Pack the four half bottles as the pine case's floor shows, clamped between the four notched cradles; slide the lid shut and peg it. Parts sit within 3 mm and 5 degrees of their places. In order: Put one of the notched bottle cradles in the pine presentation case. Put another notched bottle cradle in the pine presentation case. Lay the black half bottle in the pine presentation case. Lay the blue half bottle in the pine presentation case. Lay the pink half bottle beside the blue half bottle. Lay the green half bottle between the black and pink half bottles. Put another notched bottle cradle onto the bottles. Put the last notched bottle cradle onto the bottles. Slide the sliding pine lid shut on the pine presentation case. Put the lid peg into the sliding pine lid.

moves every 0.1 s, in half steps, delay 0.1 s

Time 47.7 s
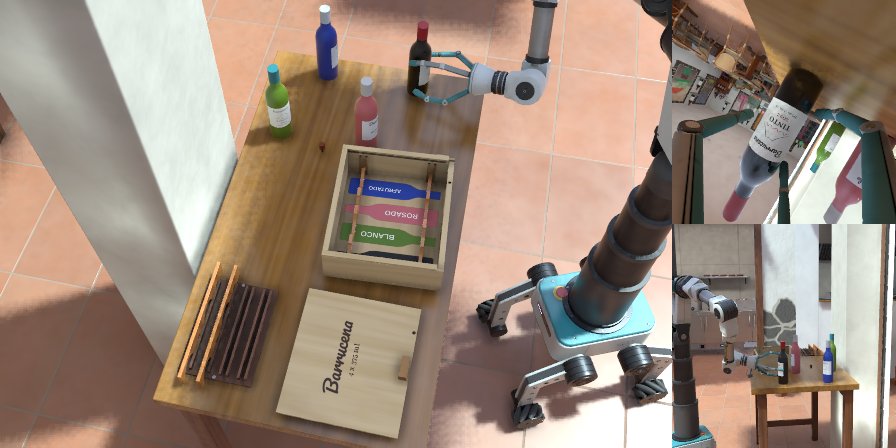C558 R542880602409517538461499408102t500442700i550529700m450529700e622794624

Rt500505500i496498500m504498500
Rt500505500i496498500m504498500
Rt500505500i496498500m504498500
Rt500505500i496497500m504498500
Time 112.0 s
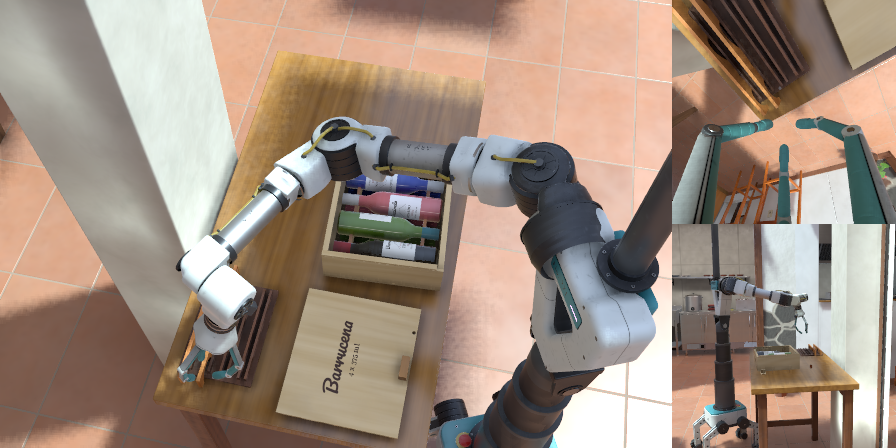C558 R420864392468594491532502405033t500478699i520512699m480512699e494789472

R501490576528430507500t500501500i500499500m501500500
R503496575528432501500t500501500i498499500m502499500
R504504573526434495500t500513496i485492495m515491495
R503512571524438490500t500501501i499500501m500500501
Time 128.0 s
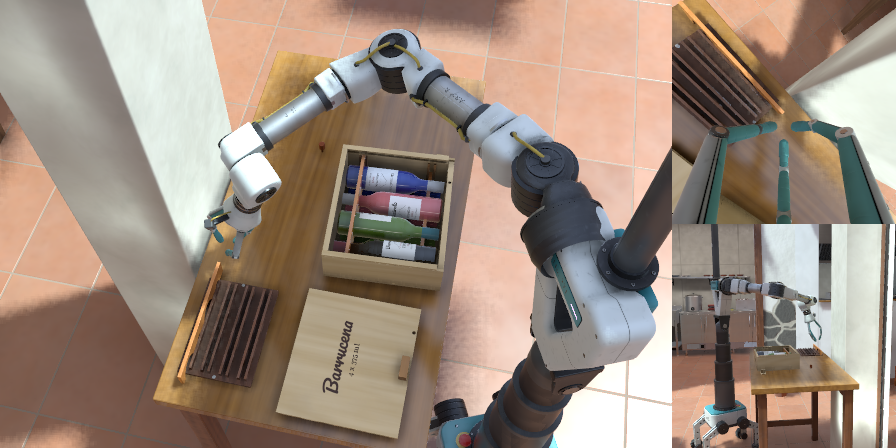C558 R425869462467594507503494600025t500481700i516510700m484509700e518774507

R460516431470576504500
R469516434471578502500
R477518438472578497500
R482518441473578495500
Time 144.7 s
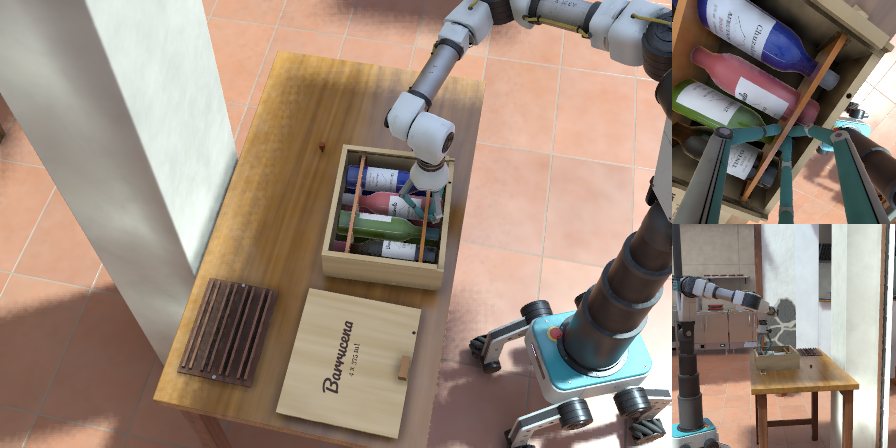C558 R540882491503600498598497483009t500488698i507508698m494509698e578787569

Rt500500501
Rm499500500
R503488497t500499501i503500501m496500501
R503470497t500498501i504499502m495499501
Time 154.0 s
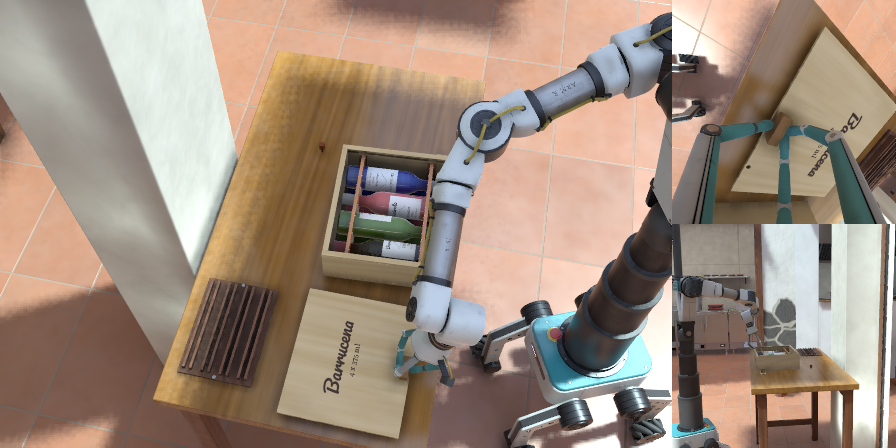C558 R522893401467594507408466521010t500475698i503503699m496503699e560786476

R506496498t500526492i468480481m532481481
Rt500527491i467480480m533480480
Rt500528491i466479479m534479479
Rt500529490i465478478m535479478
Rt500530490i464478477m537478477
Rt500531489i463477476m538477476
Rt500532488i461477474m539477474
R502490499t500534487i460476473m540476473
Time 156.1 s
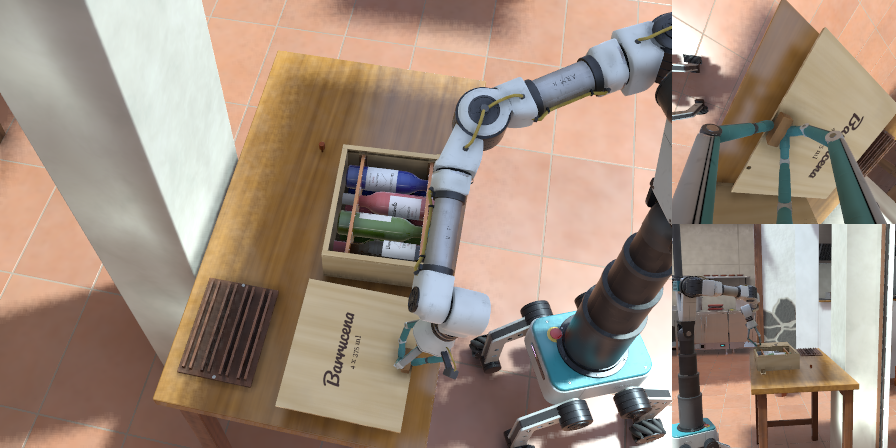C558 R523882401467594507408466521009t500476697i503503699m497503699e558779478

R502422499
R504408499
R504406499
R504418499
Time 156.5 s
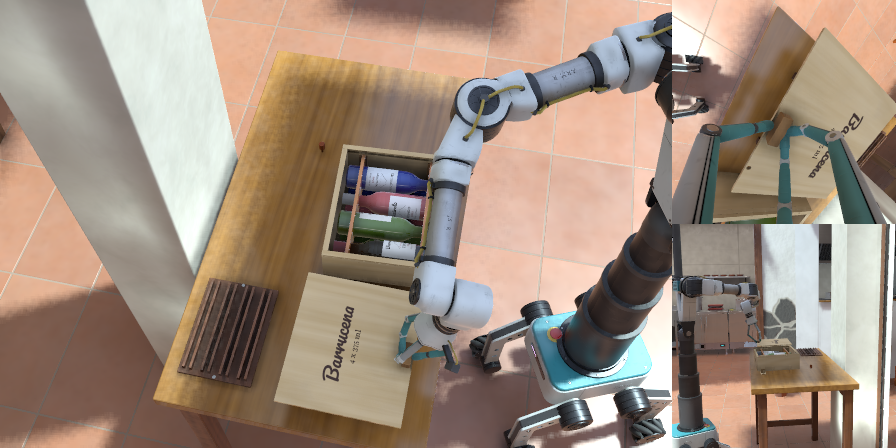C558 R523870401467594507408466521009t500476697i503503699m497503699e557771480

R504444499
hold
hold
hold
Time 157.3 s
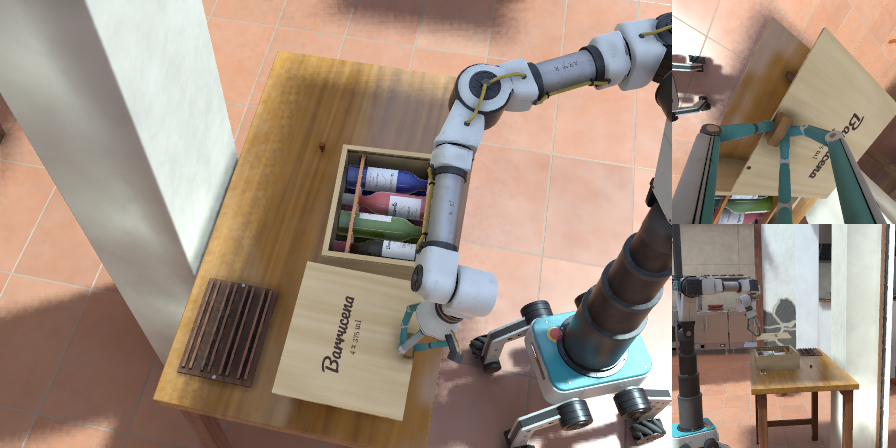C558 R523862401467594507408466521009t500476697i503503699m497503699e556767482

B493471512
B490459517
R500494517499500503500 B488450521
B487444523
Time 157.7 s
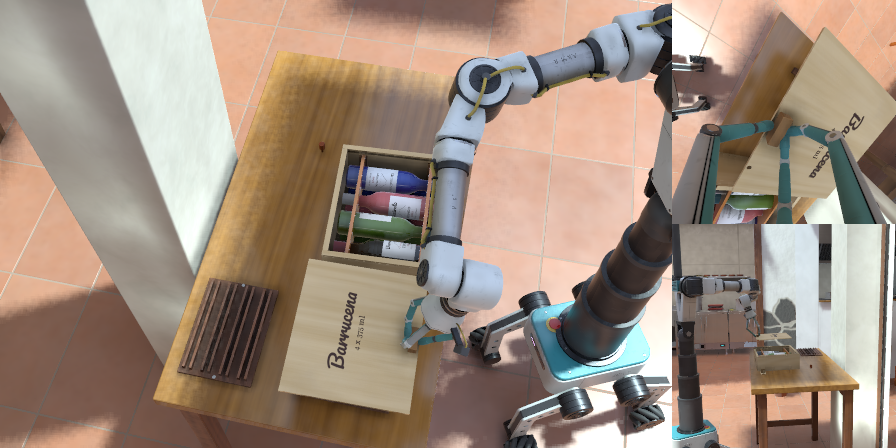C558 R526862408466594506407466516009t500476697i503503699m497503699e556767495

B487440525
B486439526
B486440526
B487443525
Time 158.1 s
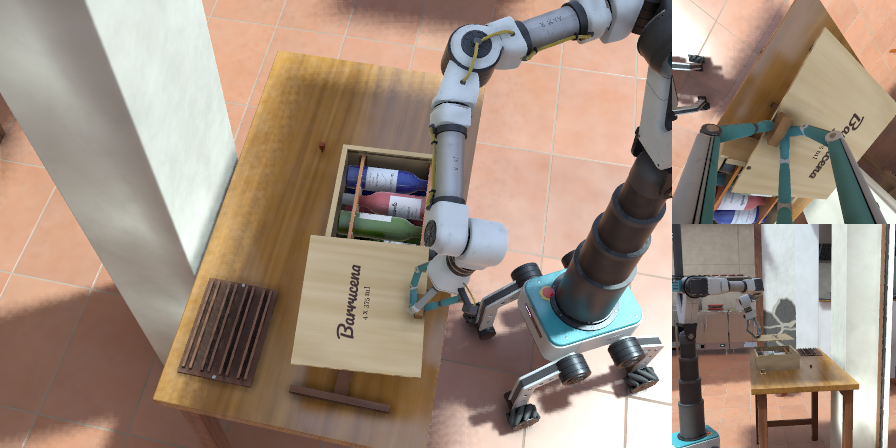C558 R530862427466594503406466509009t500476697i503503699m497503699e554767513

B488448523
B489455519
B491464515
B494475511
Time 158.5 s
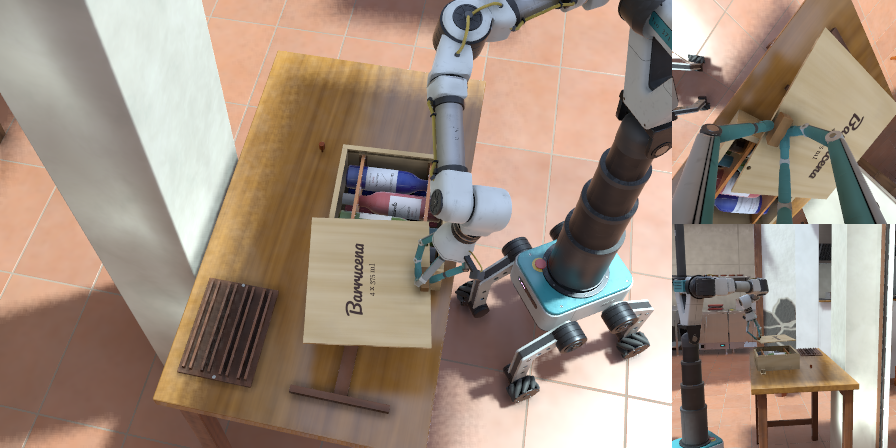C558 R533862441466594500406466503009t500476697i503503699m497503699e552767526

B497487506
hold
hold
hold
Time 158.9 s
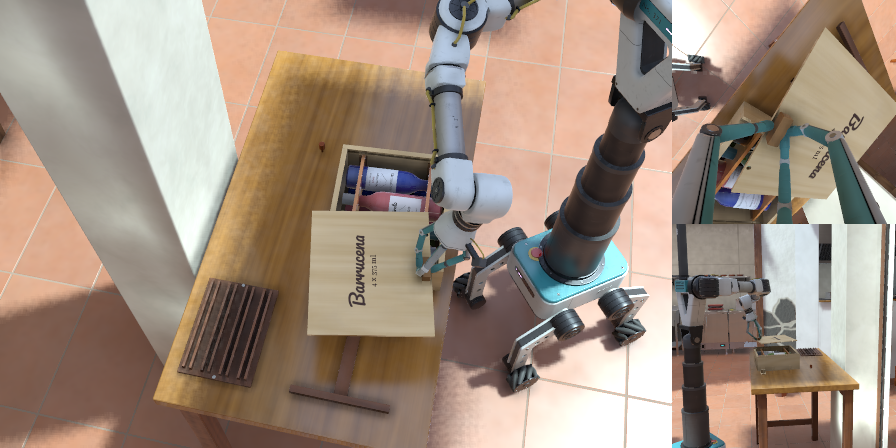C558 R534862444466594500406466502009t500476697i503503699m497503699e552768527

hold
hold
hold
hold
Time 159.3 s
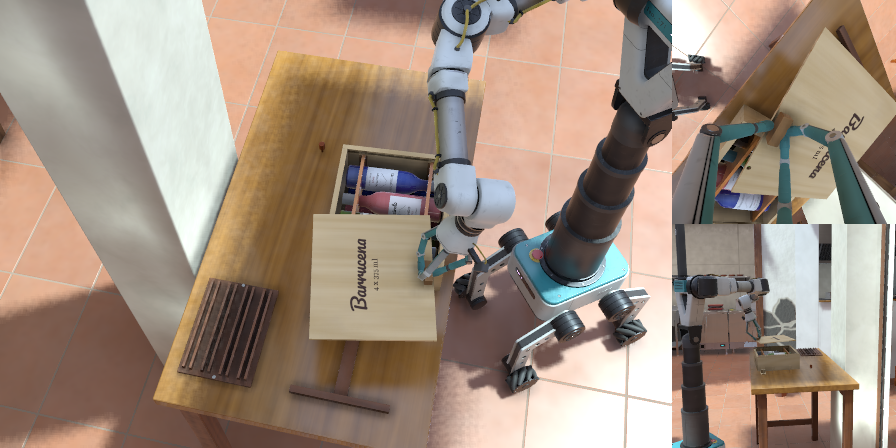C558 R534862443466594500406466502009t500476697i503503699m497503699e551767528

hold
hold
hold
R527494512
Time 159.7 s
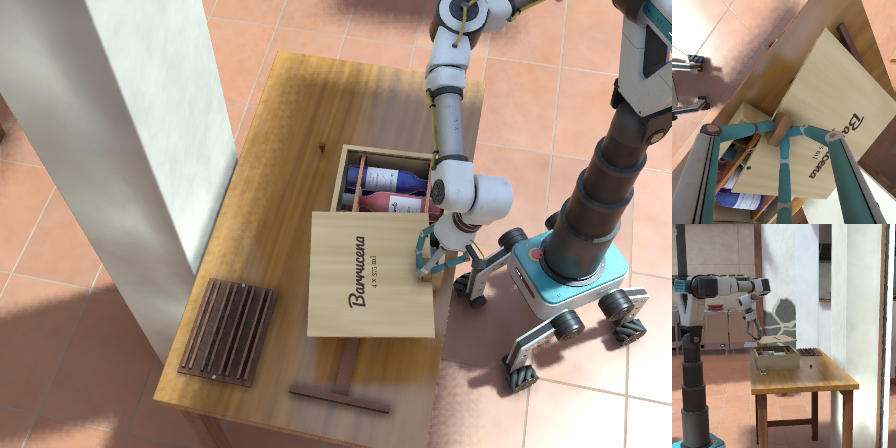C558 R534862444466594500406466502009t500476697i503503699m497503699e551767529

R555492525503500501500
R590488541504502501500
R617486551504504501500
R634486558505508502500
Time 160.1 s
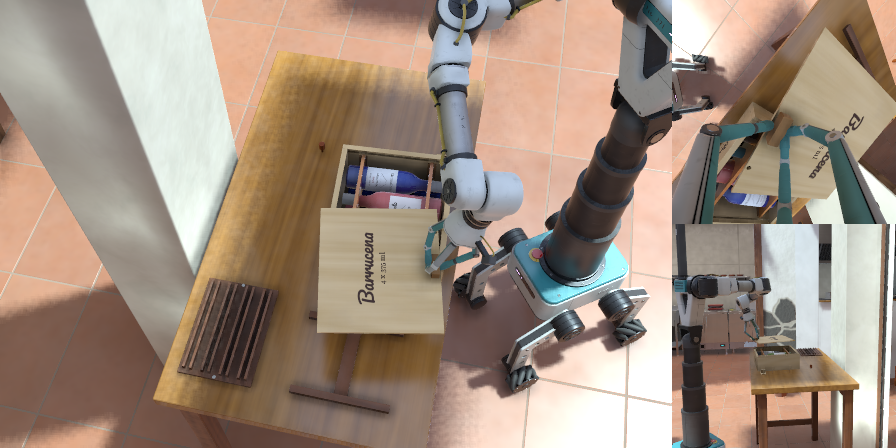C558 R543861448466594501406466502009t500476697i503503699m497503699e550765530

R644486563504510505500
R647488564504512507500
R649492563504514507500
R649498563502516506500
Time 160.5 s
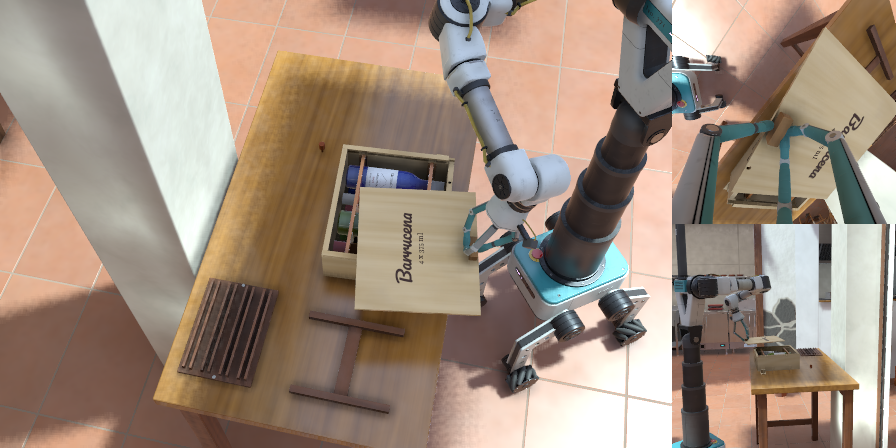C558 R565859458464593505407464506009t500476697i503503699m497503699e551762528

R649502563501516504500
R645510564499512503500
R642516563497510499500
R635522561496506495500
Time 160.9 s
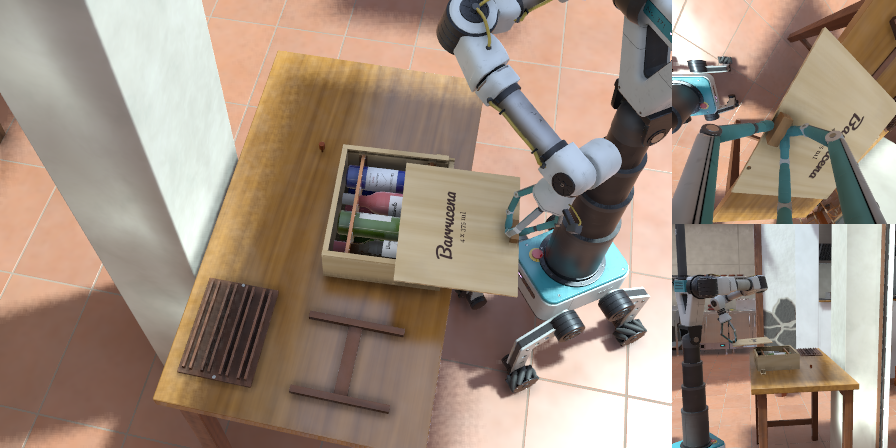C558 R589860469463593507408463513009t500476697i503503699m497503699e556765521

R625526556496502493500
R603524547495500491500
R578520537495498491500
R548512524
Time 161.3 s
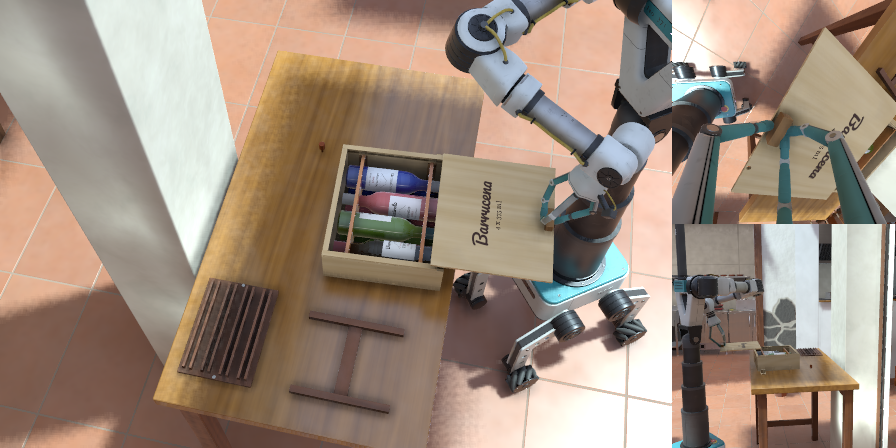C558 R608865478467594504407467516009t500476697i503503699m497503699e559770517

R525506512
hold
hold
hold
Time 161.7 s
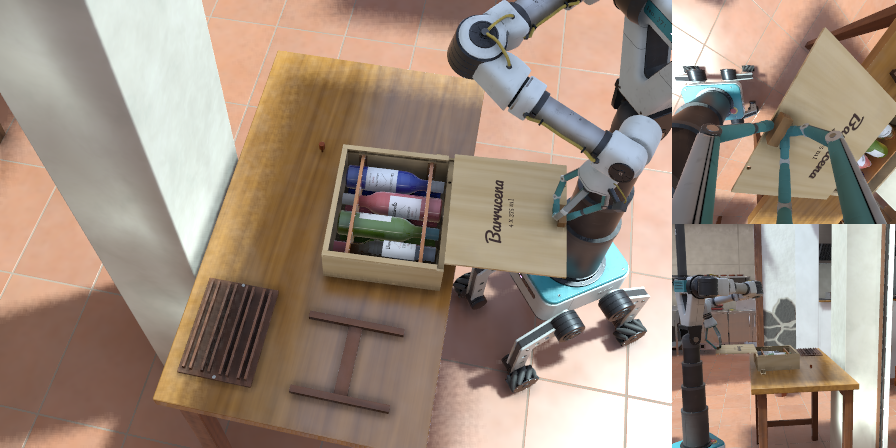C558 R613866480470595503406470515009t500476697i503503699m497503699e559772516

hold
R502498499
R502500499
R500504500
R500508500
R498510501
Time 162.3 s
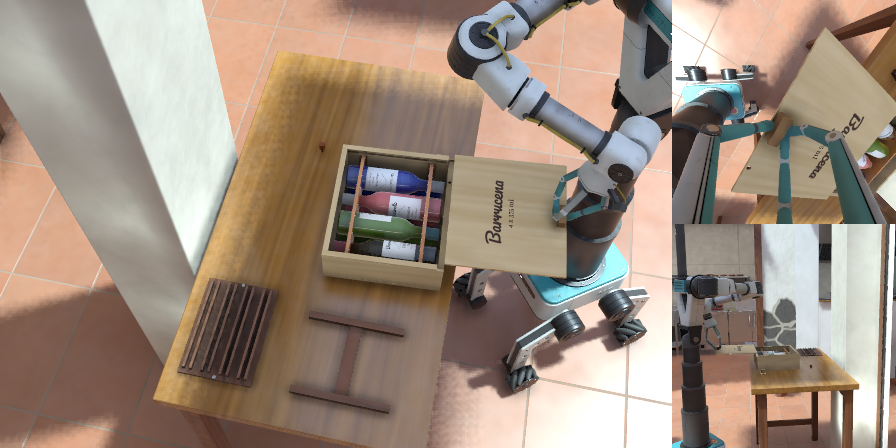C558 R612867480470595503406470515009t500476697i503503699m497503699e559772517

R498510501
R497510499
R498510501
R500510500
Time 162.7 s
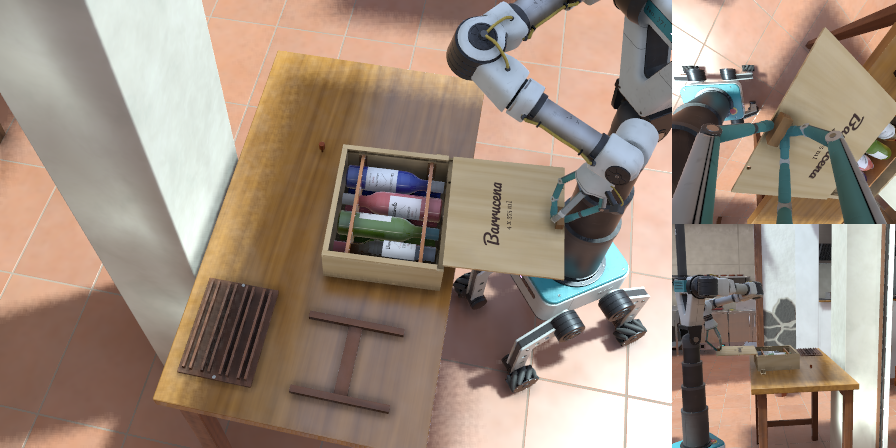C558 R612869480470595503406470515009t500476697i503503699m497503699e559773517

R500512500
R502512499
R502512499
R502512499
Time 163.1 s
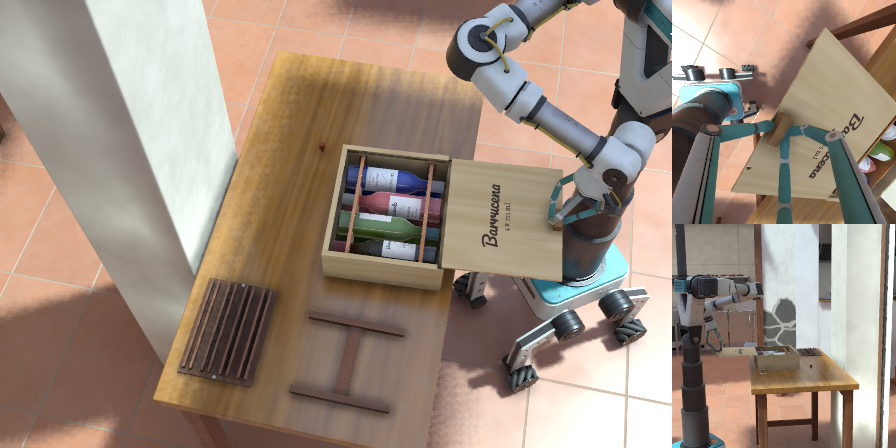C558 R611871480470595503406470515009t500476697i503503699m497503699e559774517

R500510500
R498508501
R496506499
R494504500
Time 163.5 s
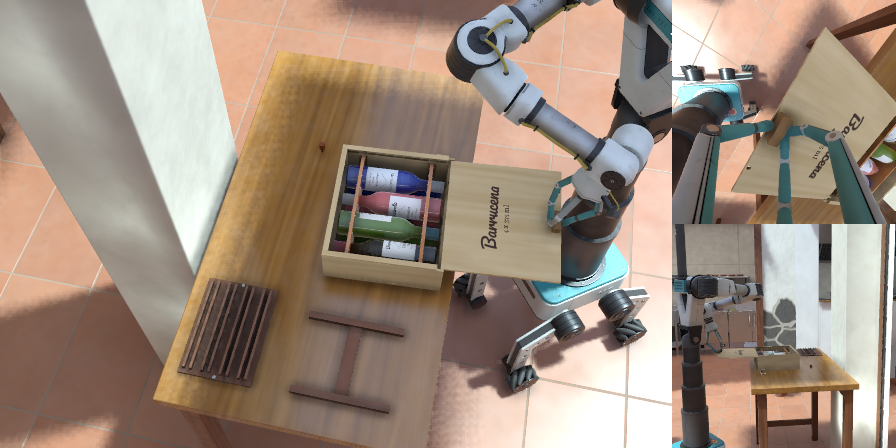C558 R611873480470595503406470515009t500476697i503503699m497503699e558775517

R492502501
R490500501
R488498502
R488498502
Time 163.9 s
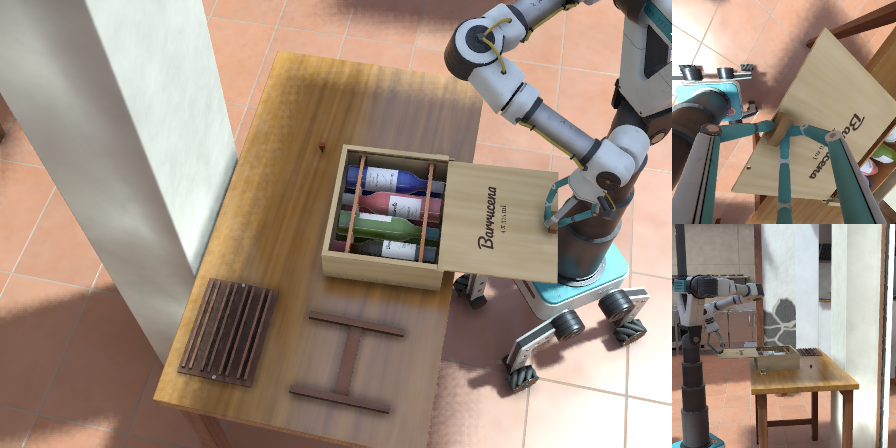C558 R609874481470595503406470515009t500476697i503503699m497503699e558775519

R488498502
R490498501
R490498501501500504500
R490498501
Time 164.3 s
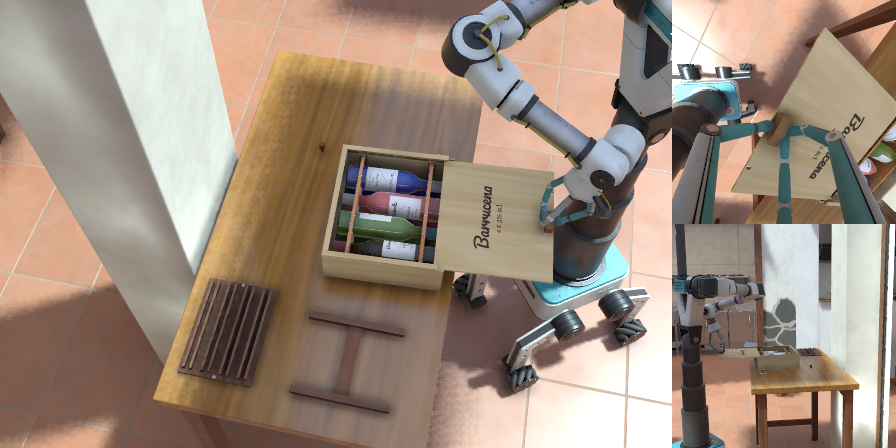C558 R606874481470595503406469515009t500476697i503503699m497503699e556775520

R492498501
R494498500
hold
hold
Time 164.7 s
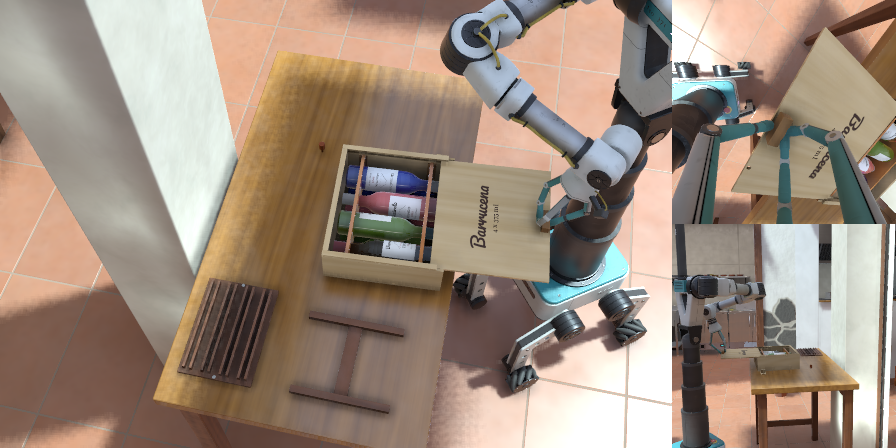C558 R605874481469595504406469515009t500476697i503503699m497503699e556774521

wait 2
R492498501
R480498503
R461498505
R446498508499502503500
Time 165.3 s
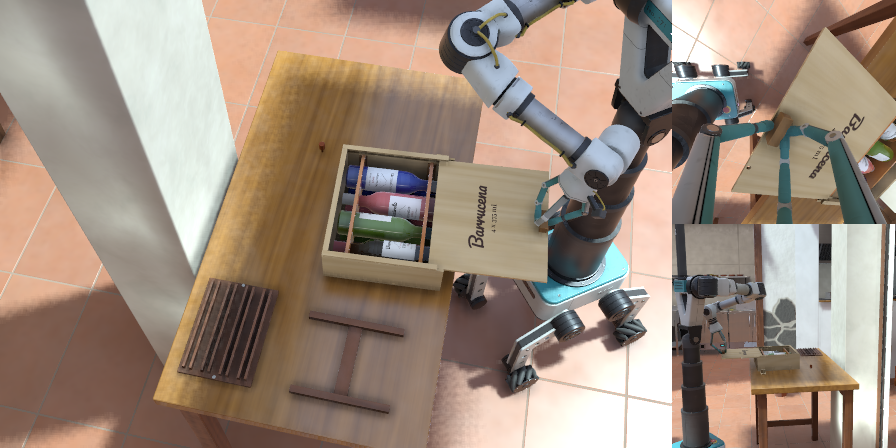C558 R603874482469595504406469515009t500476697i503503699m497503699e554773523

R432498511
R422498512
R414498515501500502500
R410498514
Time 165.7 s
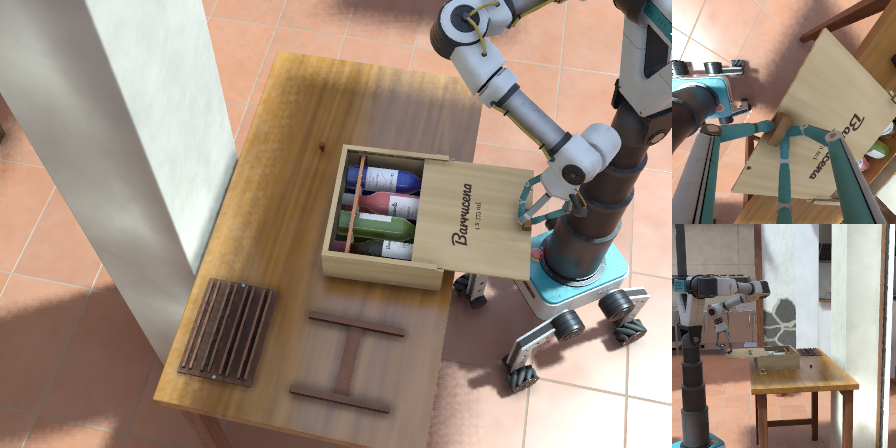C558 R591874483469595503406469516009t500476697i503503699m497503699e549770533

R408498515
R406498515
R406496515
R406496515
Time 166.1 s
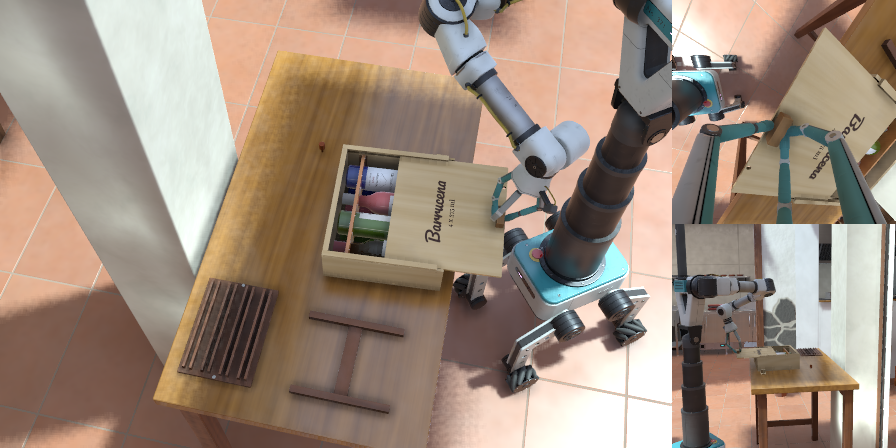C558 R576875486469595504406469516009t500476697i503503699m497503698e545767544

R406496515
R410498514
R418498513
R428498512
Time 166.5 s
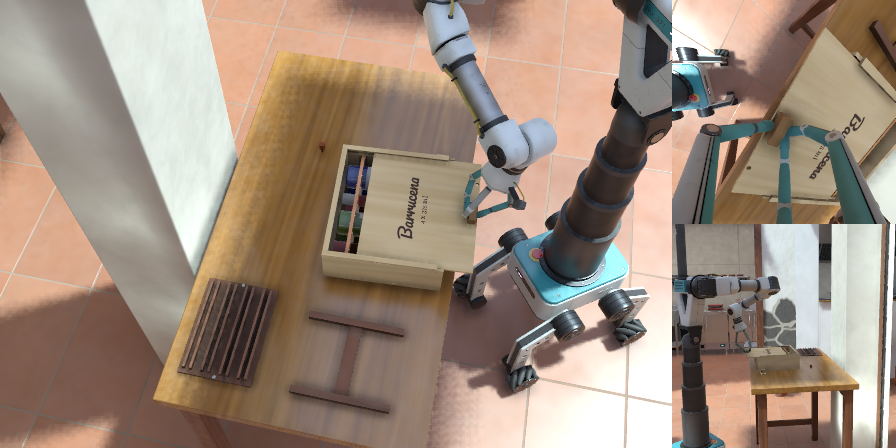C558 R560875488469595504406469516009t500476697i503503699m497503698e542765554

R444496509
R460498505
R472498503
R480498503
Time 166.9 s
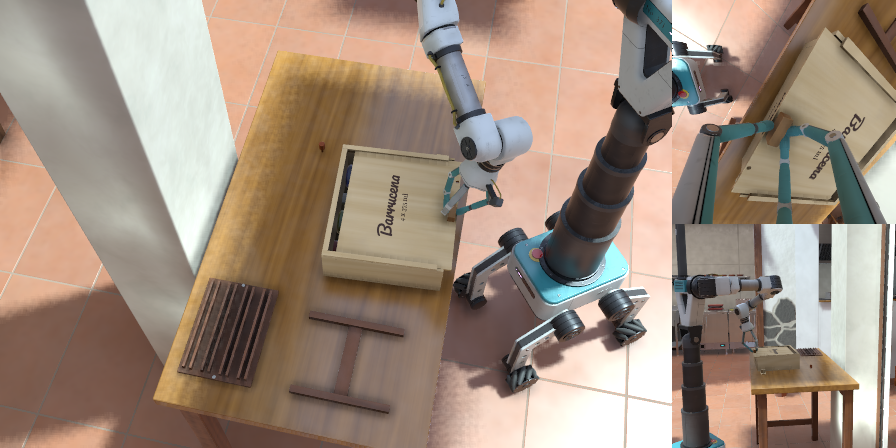C558 R551875490469595504406469516009t500476697i503503699m497503699e541764559

R484498501
R488498502
hold
hold
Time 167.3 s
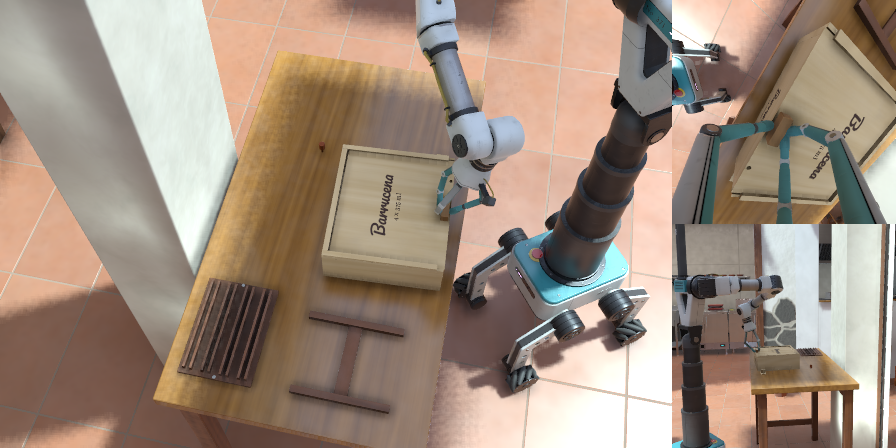C558 R548875490469595504406469516009t500476697i503503699m497503699e541764561

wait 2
Rt500536486i458474470m542475470
Rt500520494i481488487m518488487
Rt500501501i511505499m489505499
Rt500494502i522512501m477512501
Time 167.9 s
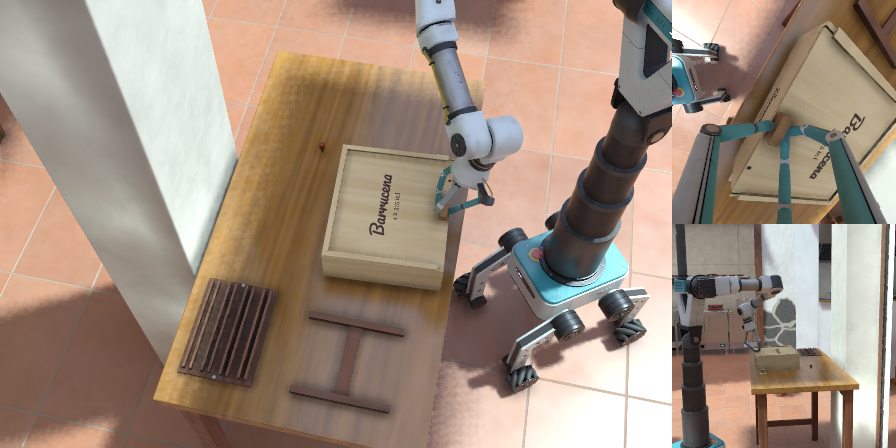C558 R548875491469595504406469516012t500476697i504505697m496505697e541764561

Rt500493502i522510502
Rt500492502i516508502m484508502
Rt500493502i505502501m496502501
Rt500493502
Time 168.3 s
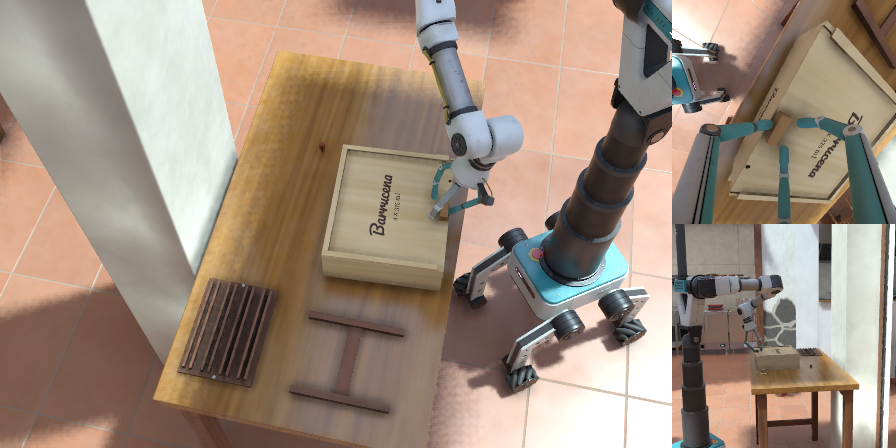C558 R548874491468595504407468516046t500473699i527515700m473515700e541764561

R502494499t500493502i499500500
R501478502t500492502
R489464512500496500500t500504500i495497500m505497500
R472452529496490499500
